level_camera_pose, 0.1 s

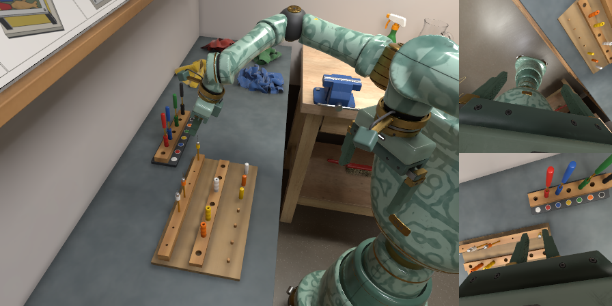R -76 558 727, -34 94 6, 17 0 98, 28. L 258 388 372, 0 100 0, -41 0 91, 110. Base. Camera 1587, 3 67 74, 100 -4 0
R481640432466594506517500598028 L564597343500600500459500591110 B500500500

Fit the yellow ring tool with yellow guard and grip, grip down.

R490642423466594506517500598028
